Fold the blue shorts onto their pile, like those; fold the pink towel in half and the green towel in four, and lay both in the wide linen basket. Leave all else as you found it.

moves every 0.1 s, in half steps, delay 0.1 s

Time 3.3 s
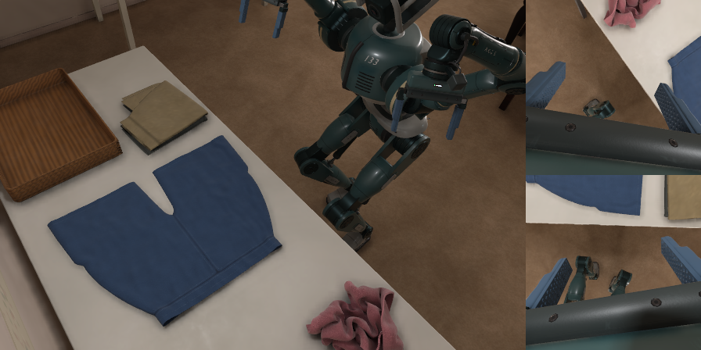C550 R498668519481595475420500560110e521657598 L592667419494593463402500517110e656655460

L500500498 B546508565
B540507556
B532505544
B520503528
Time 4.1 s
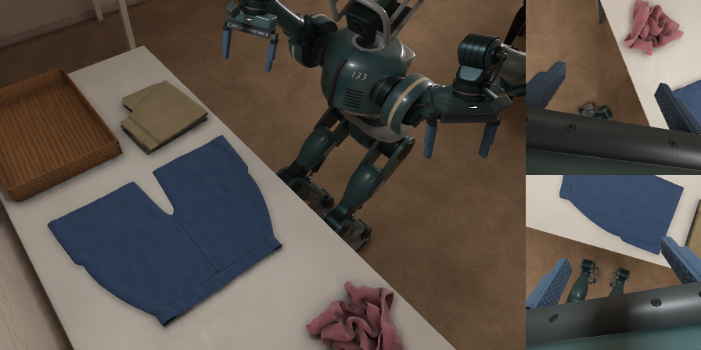C550 R492668482487595472409500541110e495657559 L605667404502593463400500496110e658655458

hold
hold
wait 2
L504502497500500502500
L511506492503502504500
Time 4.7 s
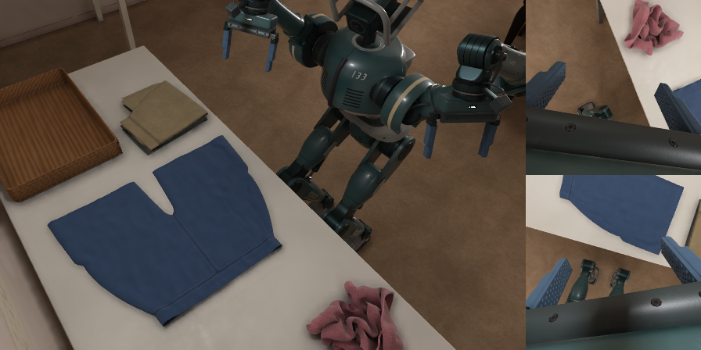C550 R492668482487595472409500541110e495657560 L605667404502593463400500496110e659655458

L519512487505502507500
L524518485507502509500
L530524480508504513500e527530490
L533532475508506515500e531538488
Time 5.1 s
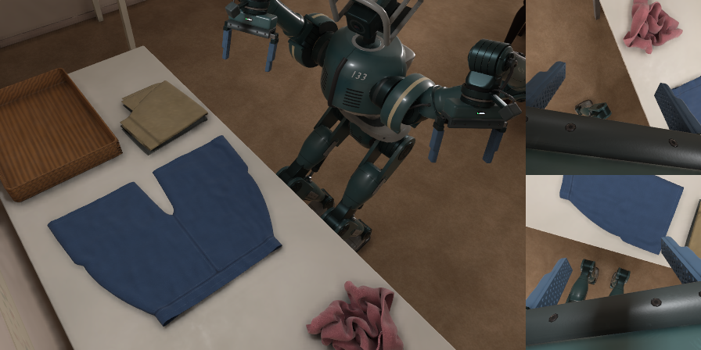C550 R492668482487595472409500541110e495657560 L609670401496594466400495498110e663661456

L533538473510508517500e534548481
L529546472513512519500e531556476
L524556469513514520500e531566474
L516564468513516522500e526572468
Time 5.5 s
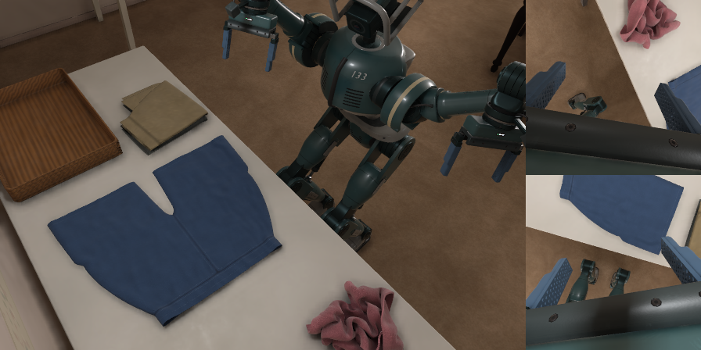C550 R492668482487595472409500541110e495657560 L616679396481595475402481504110e670673451

L504570469513520524500e519578463
L488574469513526524500e509582458
L470578472514530526500
L450578474512532527500e485586450
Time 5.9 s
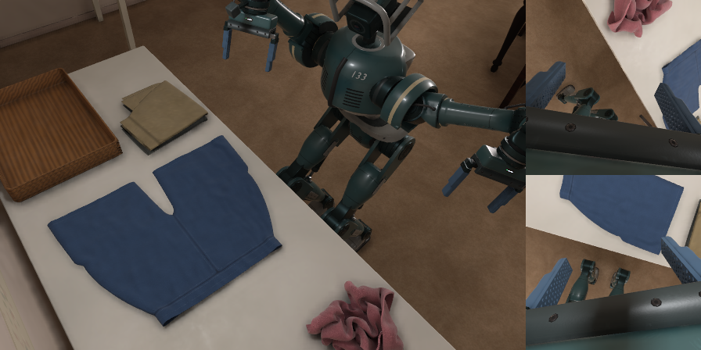C550 R492668482487595472409500541110e495657560 L615694389461591489409463517110e672690443

L431574481508538527500e470584443
L410566488505542526500e456578443
L389554499503546524500e440568441
Re500500498 L370542509499550522500e426560441
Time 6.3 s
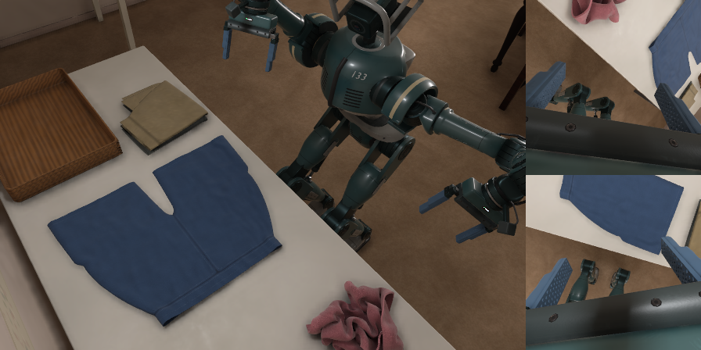C550 R492668482487595472409500541110e495657560 L601707386445583506424446536110e667703434

L358528521495552523500e414546443
L345508535489554522500e402528446
L341496549484556518500e391512452
L341486562480558515500e386494461
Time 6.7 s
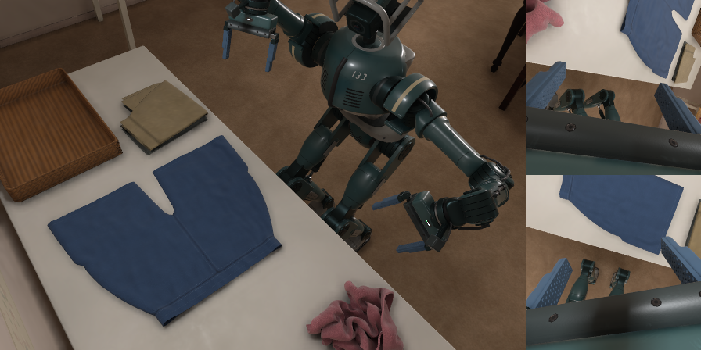C550 R492668482487595472409500541110e495657560 L568713391439573529457438565110e642714420

L344494571475560511500e385482471
Re498498502 L358520567471558506500e393476482
Re502500500 L378554555470554500500e406478492
L402580539469550496500e421480498
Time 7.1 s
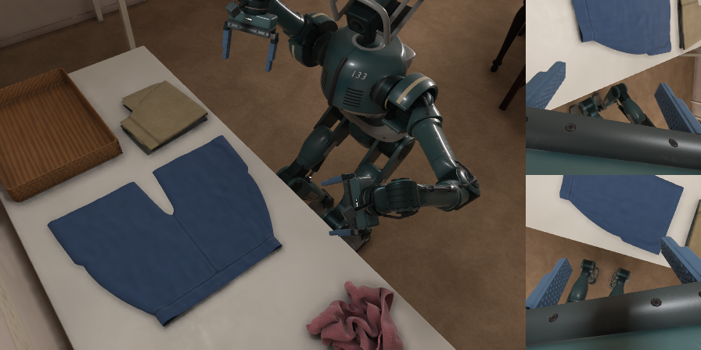C550 R492668482487595472409500541110e495657560 L536715406449577539494452587110e619709415

L423590528469548494500e428484502
L437588525469546492500e432484505
L446586521471546492500e437484508
L456578516471544492500e439482510
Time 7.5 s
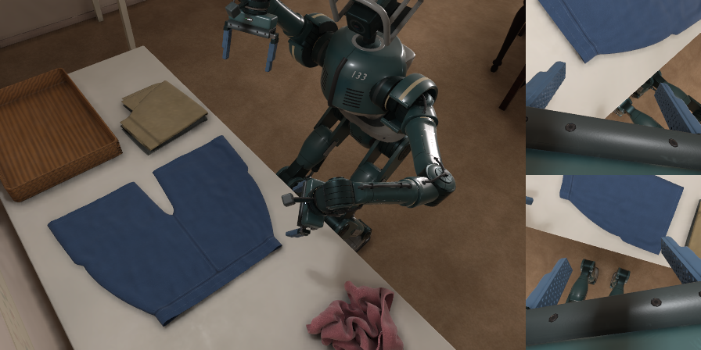C550 R492668482487595472409500541110e495657560 L521731411465586537521469593110e608707416

L465572509470542490500e443480514
L473562506470540490500e450478515
L478556501473538492500e458478516
L483548494475536491500e460482515
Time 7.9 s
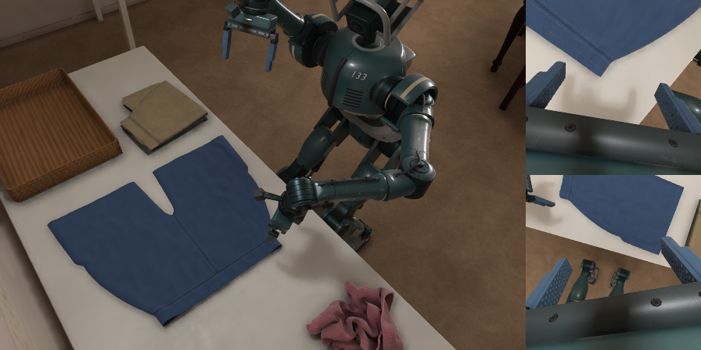C550 R492668482487595472409500541110e495657560 L513748414484596524551488585110e593701420

L489538491477534491500e464484515
L490530489479530491500e466488515
L492526489481526492500e474486514
L494520489483522492500e478486513
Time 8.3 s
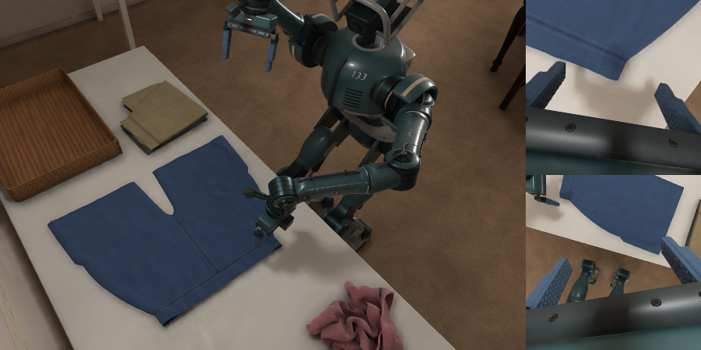C550 R492668482487595472409500541110e495657560 L510756412495599510570497572110e586698423

L496514488487516494500e483492510
L499510492489512495500e489490508
L499508494494510497500
L500502498496506499500
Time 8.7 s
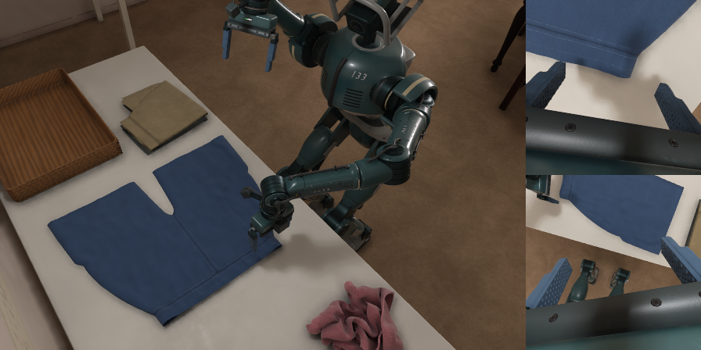C550 R492668482487595472409500541110e495657560 L510759410499600501578500563110e583696424

L500502498
hold
hold
hold
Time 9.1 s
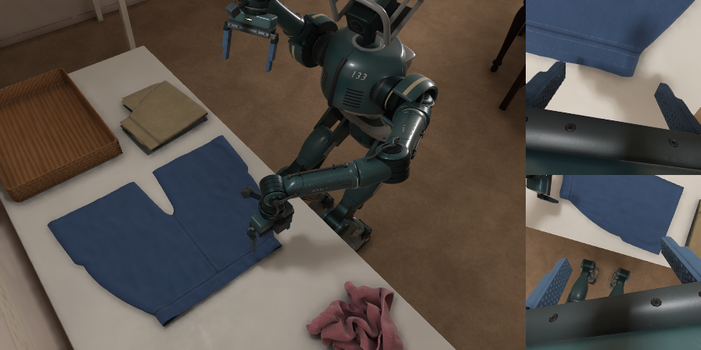C550 R492668482487595472409500541110e495657560 L510759409500600500579500562110e583696425

R497512504500508498460
R493524509500516498460
R489532512501520496460
R487534512501522496466
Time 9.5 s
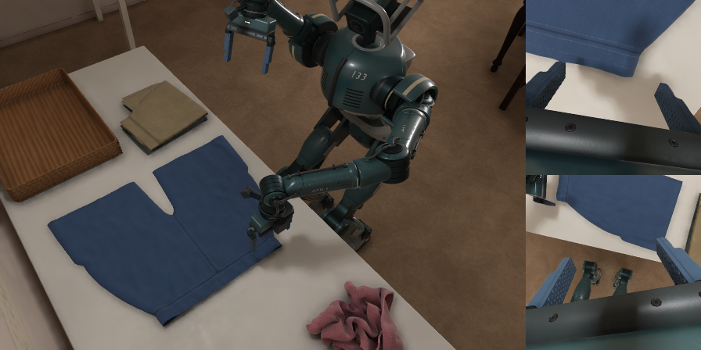C550 R491671483486595473412501548095e494658561 L510759409500600500579500562110e583696424

R487536512499522496500
R487538512499524496500
R488540514501526494500
R486542514501526494500
